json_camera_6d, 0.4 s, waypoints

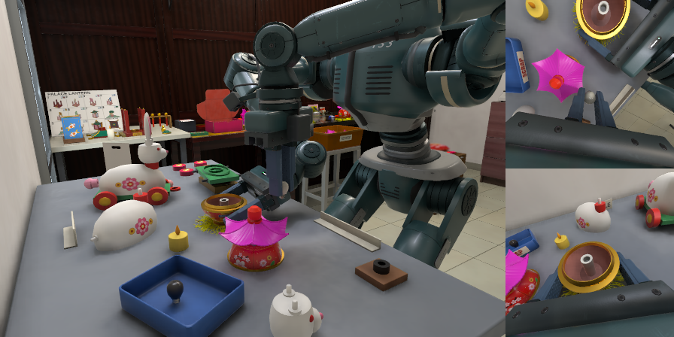R -57 82 631, -84 49 -24, -39 -24 89, 84. L 46 27 528, 4 97 26, 69 -21 69, 18. Base. Camera 262, -3 -97 -26
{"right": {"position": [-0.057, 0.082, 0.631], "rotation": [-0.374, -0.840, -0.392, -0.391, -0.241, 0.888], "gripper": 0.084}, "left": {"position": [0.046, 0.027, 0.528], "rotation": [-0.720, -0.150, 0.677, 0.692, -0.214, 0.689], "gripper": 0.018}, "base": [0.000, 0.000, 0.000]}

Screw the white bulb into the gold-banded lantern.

{"right": {"position": [-0.057, 0.082, 0.631], "rotation": [-0.374, -0.840, -0.392, -0.392, -0.240, 0.888], "gripper": 0.074}, "left": {"position": [-0.036, 0.013, 0.592], "rotation": [-0.749, -0.147, 0.646, 0.661, -0.216, 0.718], "gripper": 0.011}, "base": [0.000, 0.000, 0.000]}
